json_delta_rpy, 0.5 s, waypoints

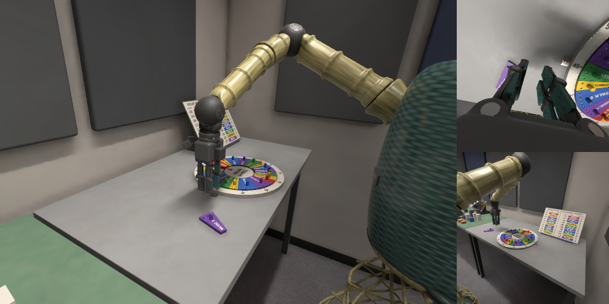R 651 75 80, -1 1 -100, -11 -99 0, 28. Camera 353 644 417, 36 -87 -33, -92 -40 5

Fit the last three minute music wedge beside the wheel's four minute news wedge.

{"arm": {"position": {"x": -18.6, "y": 46.6, "z": -22.2}, "rotation": {"roll": -0.6, "pitch": -0.5, "yaw": -12.3}}}
